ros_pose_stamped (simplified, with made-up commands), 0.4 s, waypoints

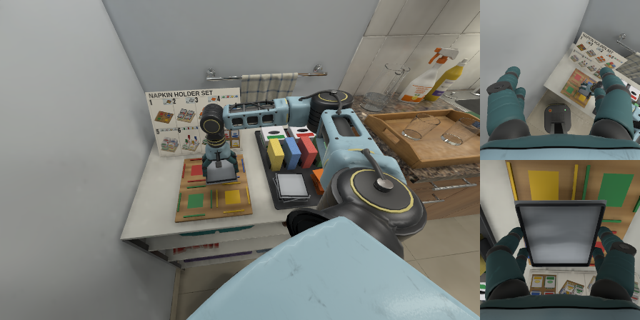R 449 -251 113, -2 0 -100, 54 84 -1, 106, tips 19 -60 131, 19 62 131, -19 62 131, -19 -61 132. L 445 30 709, 64 -7 -77, -4 -100 6, 112, tips 19 66 131, 19 -66 131, -19 -66 131, -19 66 131. Base. Head -41 49. Camera 112 -53 601, 49 -43 -75, -66 -75 0
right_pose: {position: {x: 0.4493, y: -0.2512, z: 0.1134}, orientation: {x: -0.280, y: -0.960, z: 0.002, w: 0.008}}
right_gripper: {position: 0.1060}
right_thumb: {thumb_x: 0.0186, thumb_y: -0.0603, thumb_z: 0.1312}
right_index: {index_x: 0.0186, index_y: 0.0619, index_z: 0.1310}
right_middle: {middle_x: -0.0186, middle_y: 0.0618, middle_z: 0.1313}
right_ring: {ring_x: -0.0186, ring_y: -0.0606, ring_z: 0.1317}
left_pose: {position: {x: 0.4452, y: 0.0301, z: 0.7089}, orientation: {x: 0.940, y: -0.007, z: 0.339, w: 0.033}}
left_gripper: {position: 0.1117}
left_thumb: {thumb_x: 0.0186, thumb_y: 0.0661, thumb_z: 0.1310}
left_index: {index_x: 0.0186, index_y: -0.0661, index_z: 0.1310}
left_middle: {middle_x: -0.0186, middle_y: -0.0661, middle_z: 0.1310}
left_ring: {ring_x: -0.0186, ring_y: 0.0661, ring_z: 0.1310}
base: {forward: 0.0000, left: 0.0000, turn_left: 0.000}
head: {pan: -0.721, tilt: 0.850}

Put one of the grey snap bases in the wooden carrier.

right_pose: {position: {x: 0.5537, y: -0.2134, z: 0.0849}, orientation: {x: -0.292, y: -0.956, z: 0.000, w: -0.001}}
right_gripper: {position: 0.0915}
right_thumb: {thumb_x: 0.0186, thumb_y: -0.0477, thumb_z: 0.1340}
right_index: {index_x: 0.0186, index_y: 0.0419, index_z: 0.1349}
right_middle: {middle_x: -0.0186, middle_y: 0.0425, middle_z: 0.1351}
right_ring: {ring_x: -0.0186, ring_y: -0.0426, ring_z: 0.1353}
left_pose: {position: {x: 0.4455, y: 0.0299, z: 0.7086}, orientation: {x: 0.940, y: -0.007, z: 0.338, w: 0.033}}
base: {forward: 0.0002, left: 0.0001, turn_left: 0.001}
